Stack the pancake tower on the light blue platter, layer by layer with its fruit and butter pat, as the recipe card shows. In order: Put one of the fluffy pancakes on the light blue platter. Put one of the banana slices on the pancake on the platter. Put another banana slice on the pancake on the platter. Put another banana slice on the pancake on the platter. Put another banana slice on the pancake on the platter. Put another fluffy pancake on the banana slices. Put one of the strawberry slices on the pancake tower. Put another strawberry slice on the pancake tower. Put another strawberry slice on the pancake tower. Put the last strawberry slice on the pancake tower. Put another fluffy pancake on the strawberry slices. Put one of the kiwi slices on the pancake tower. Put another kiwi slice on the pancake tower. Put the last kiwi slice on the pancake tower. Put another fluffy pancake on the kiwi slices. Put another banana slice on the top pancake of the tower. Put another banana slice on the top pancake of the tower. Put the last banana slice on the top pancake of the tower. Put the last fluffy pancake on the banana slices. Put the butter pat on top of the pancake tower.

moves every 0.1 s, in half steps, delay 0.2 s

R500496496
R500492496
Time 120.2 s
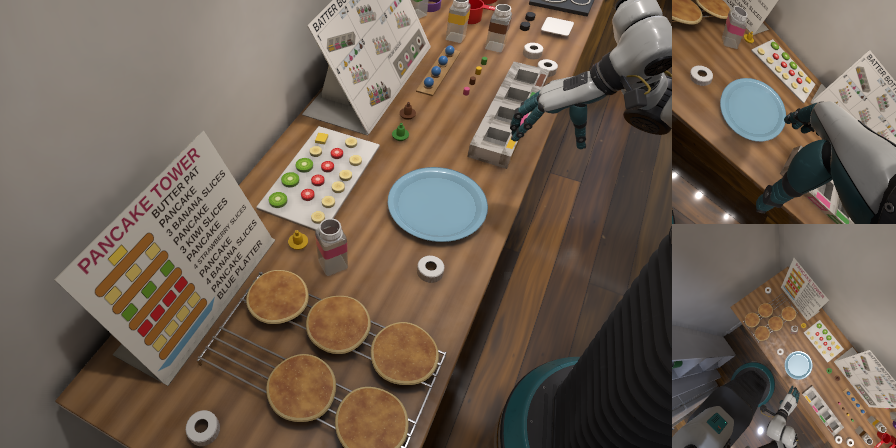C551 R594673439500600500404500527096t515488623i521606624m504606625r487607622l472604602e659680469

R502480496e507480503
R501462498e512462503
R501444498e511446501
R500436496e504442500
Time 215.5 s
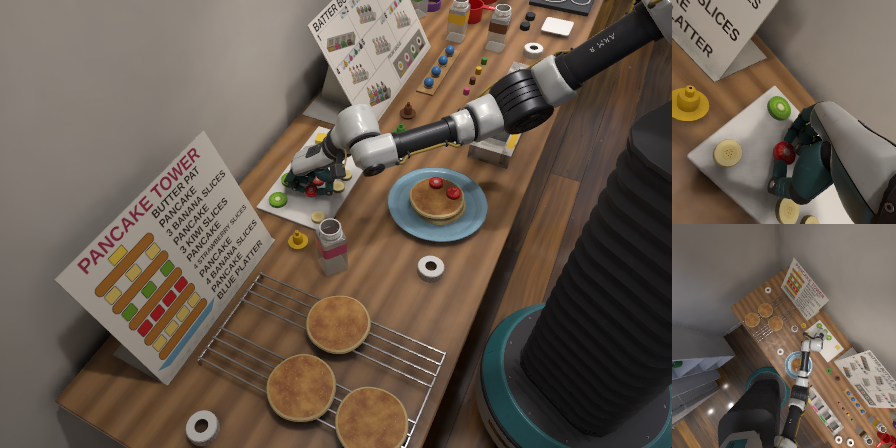C551 R481716450499600501402499521014t517526606i517565608m506543573r490540565l479539559e586665456

R614466484498504499500
R624470482499506497500
R629474480r500501499
R630480478501506498500
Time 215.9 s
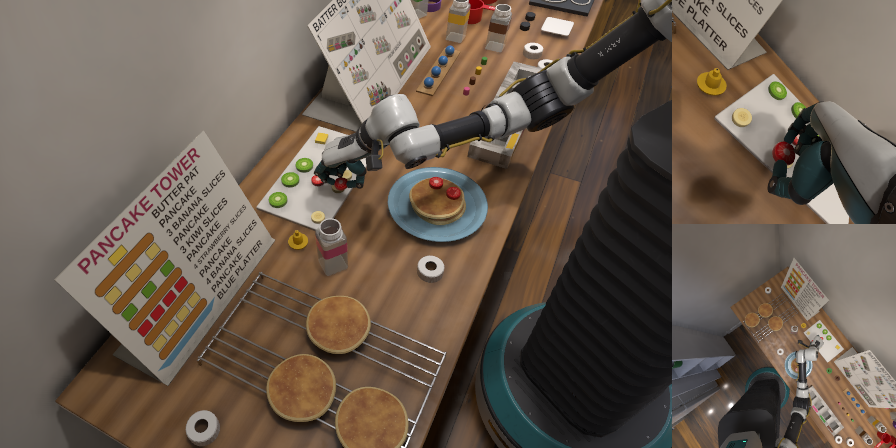C551 R499711448498600500403498524013t517526607i517565608m506543572r490540565l479539558e598672465

R630486478
R628494479498506499500
R622508481
R603526485499504497500
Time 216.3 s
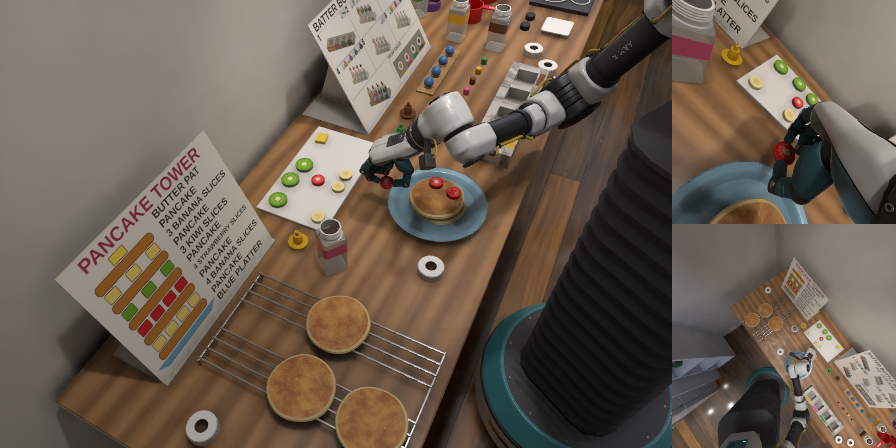C551 R526708444498600501404498527013t517526607i517565608m506543572r490541564l479539558e620679474

R563542488501502498500
R526540492
R506526496
hold
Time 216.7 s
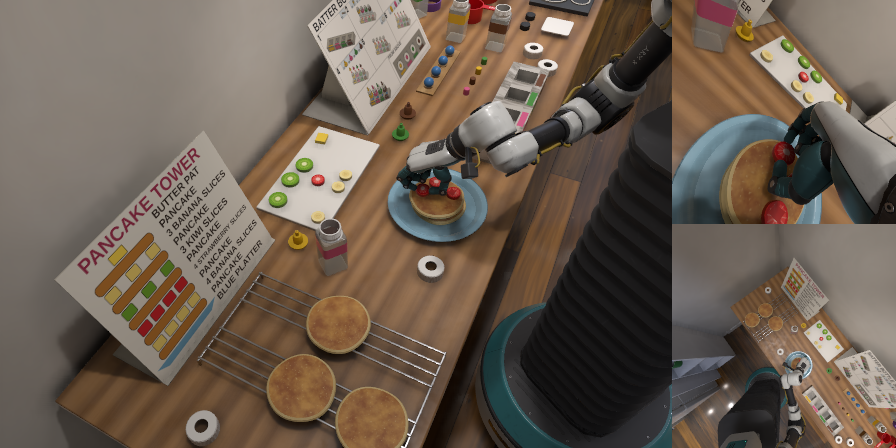C551 R540714442499600500404499529013t517526607i517565608m506543572r490541564l479539558e634682472

hold
hold
hold
hold
Ri500499499
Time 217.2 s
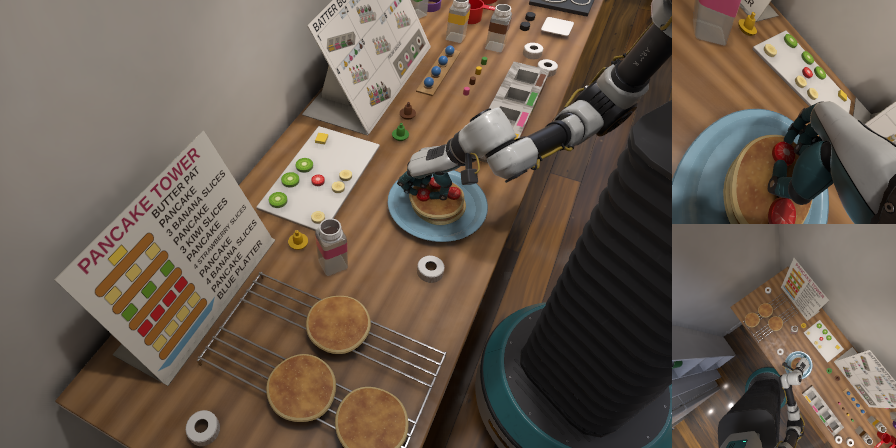C551 R540715442499600500404499529013t517526607i517565608m506543572r490541564l479539558e634682472

Rt500498500i500503500m500500501r500500501
Rt499494501i499508500r500500502l500500501
Rt499493501i499509500m500500502
Rt499495499
hold
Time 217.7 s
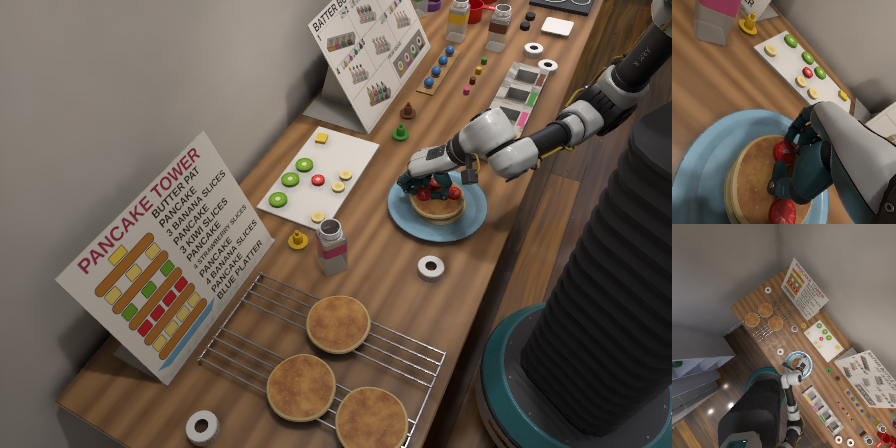C551 R540715442499600500404499529017t517524607i517568608m506543573r491541565l479539559e634682472

hold
hold
R496486500
R488464503500496500500
R470450508500488500500
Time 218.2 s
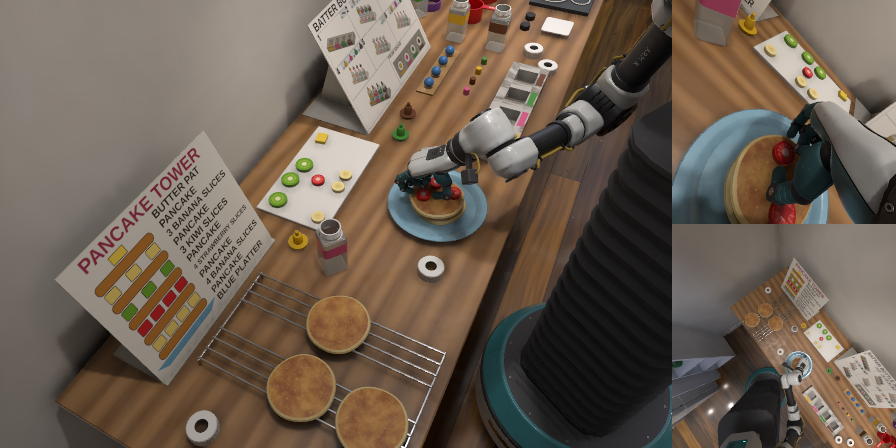C551 R540715442499600500404499529025t516519606i516575608m506543574r490541566l478539559e634682472

R445456518500474500500
R422476525500464500500
R410490530500460500500
R410498530498460499500
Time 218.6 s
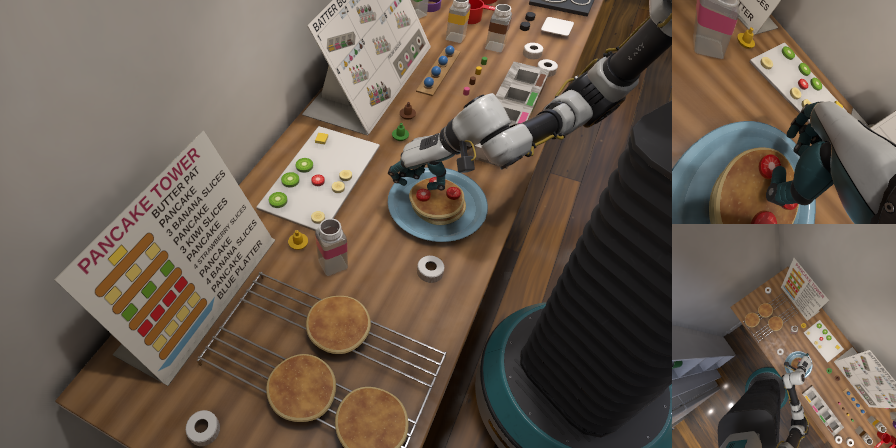C551 R532708445499600500402499518025t516519606i516575608m506543574r490541566l479539559e623676483

R411502528500462500500
R411506528500460500500
R411508528500460500500
R412510531499460502500
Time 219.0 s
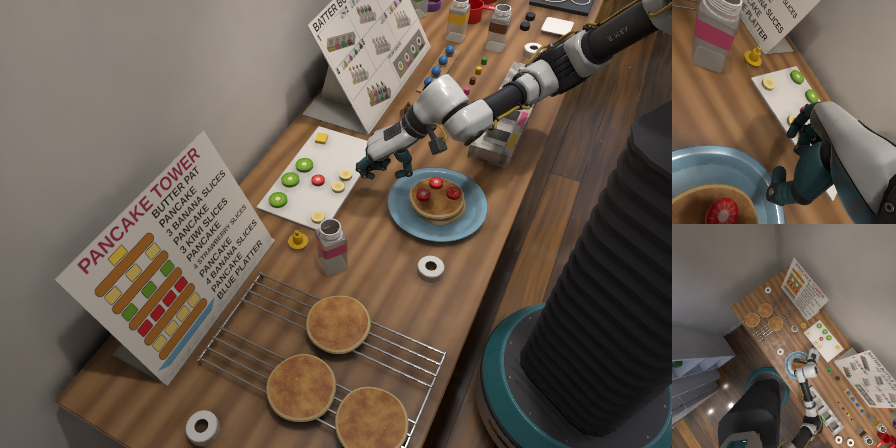C551 R515709451500600500400500493025t516519606i516575608m506543574r490541566l479539559e609667490

R412512531499462502500
R413514529499462502500
R418516527499464502500
R426522525501466503500
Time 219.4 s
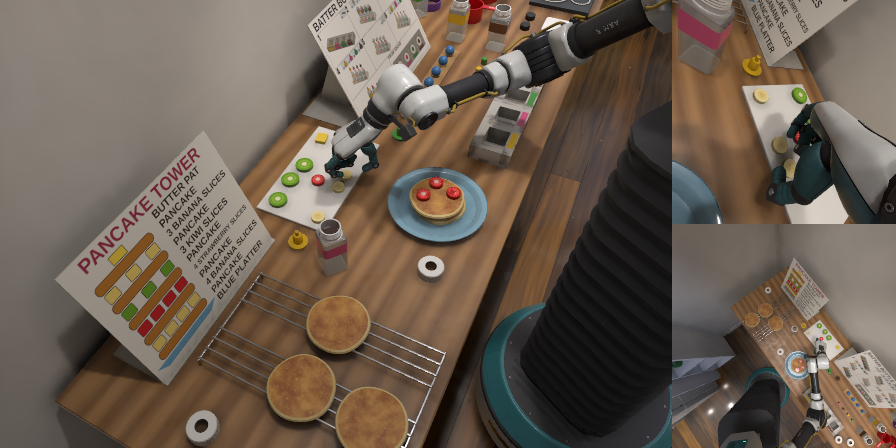C551 R498711457501600500406501467025t516519606i516575608m506543574r490541566l479539559e596662485

R440532520502472501500
R455536512502480501500
R479524503500488500500
hold
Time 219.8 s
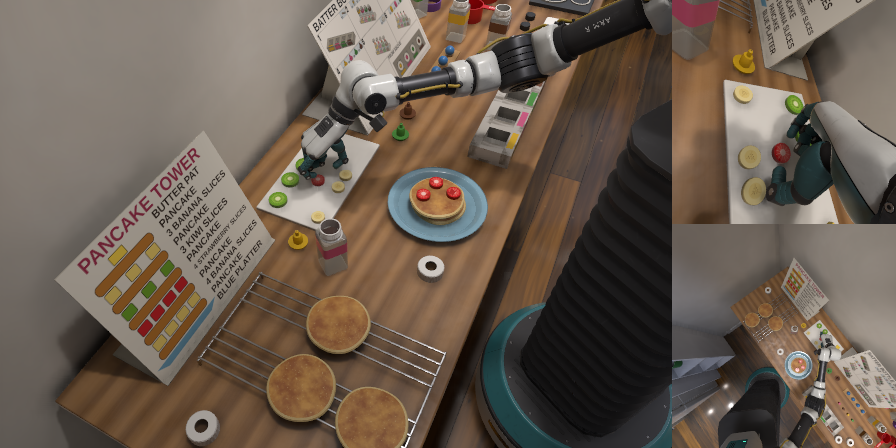C551 R484716462501600500414501448025t516519606i516575608m506543574r490541566l479539559e582656472

hold
R504496500
hold
hold
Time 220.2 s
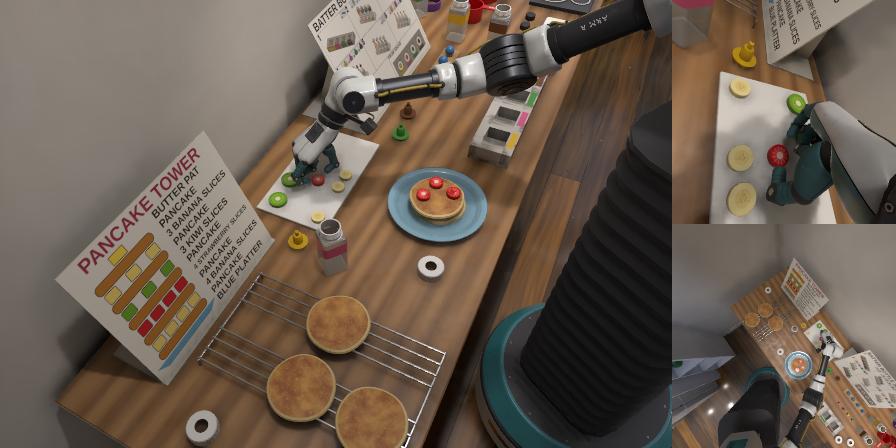C551 R482719462501600500416500445025t516519606i516575608m506543574r490541566l479539559e579654470

hold
hold
hold
R509492500
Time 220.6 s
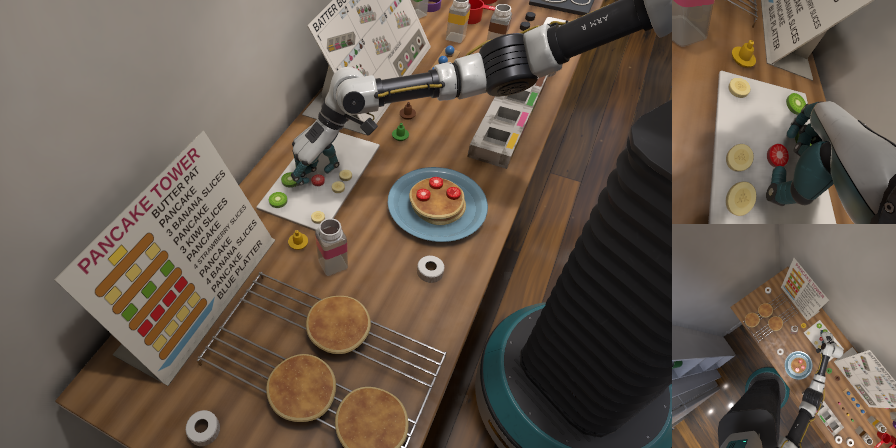C551 R482719462501600500416500445025t516519606i516575608m506543574r490541566l479539559e579654469

hold
R508494502
hold
hold
